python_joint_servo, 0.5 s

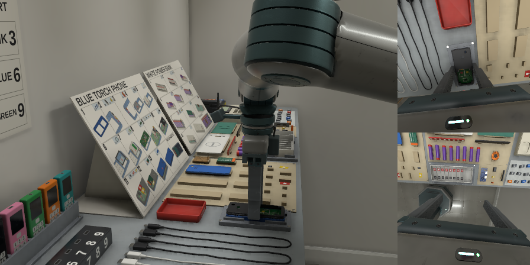R joints -10 126 18 114 124 -81 31, 451 -435 234, 0 0 -100, 0 -100 0, 128. L joints 111 38 -116 122 -83 71 -95, 504 173 26, 0 0 -100, 10 -99 0, 55. Torso joints 619. Base. Camera 358 997 412, 30 -92 -26, -95 -31 -1
right.servo_j([-0.173, 2.193, 0.319, 1.997, 2.173, -1.411, 0.534])
right.gripper.move(0.128)
left.servo_j([1.929, 0.665, -2.018, 2.130, -1.444, 1.244, -1.660])
left.gripper.move(0.055)
torso.move(0.619)
base.move(0.000, 0.000, 0.000)

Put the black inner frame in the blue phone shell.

left.servo_j([1.928, 0.665, -2.017, 2.128, -1.442, 1.247, -1.662])
left.gripper.move(0.062)
